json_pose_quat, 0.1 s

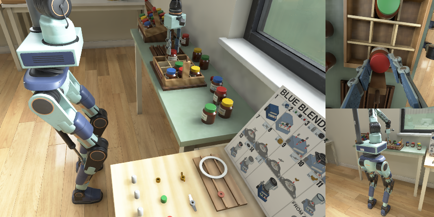R 560 108 902, 0 0 -100, -90 -44 0, 42. Base. Camera 263 -1040 1395, 18 78 -60, 98 -19 4
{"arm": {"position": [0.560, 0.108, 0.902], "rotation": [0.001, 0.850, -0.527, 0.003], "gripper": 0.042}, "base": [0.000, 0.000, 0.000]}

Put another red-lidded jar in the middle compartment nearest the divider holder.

{"arm": {"position": [0.560, 0.108, 0.889], "rotation": [0.000, 0.850, -0.527, 0.004], "gripper": 0.030}}
